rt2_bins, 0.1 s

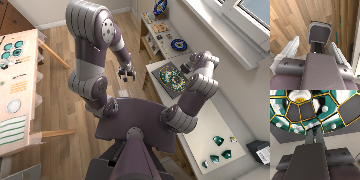R 541 -363 809, -1 0 -100, 76 65 -1, 12. L 327 126 964, 0 0 -100, 0 -100 0, 94. Base. Camera -2 8 1586, 36 6 -93, 17 -99 0

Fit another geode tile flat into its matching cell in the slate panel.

0 128 128 126 128 128 128 255 128 128 128 128 128 128 0 128 128 128
